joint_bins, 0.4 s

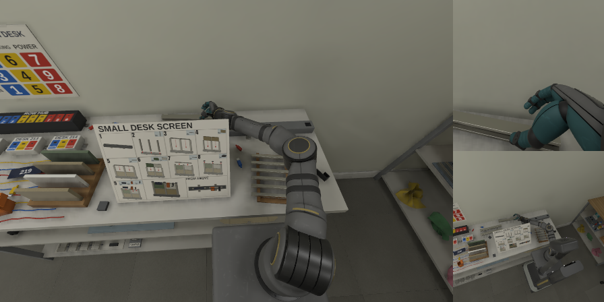R joints 23 89 72 69 38 -19 -62, 707 225 65, 30 67 -68, 96 -22 19, 43, tips 12 11 105, 17 67 106, 4 67 105. Torso joints 581. Base. Camera 14 154 694, 59 -4 -81, -6 -100 0

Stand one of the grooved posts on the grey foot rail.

125 139 135 121 111 130 137 136 128 128 128 128 128 128 128 128 128 128 128 128 128
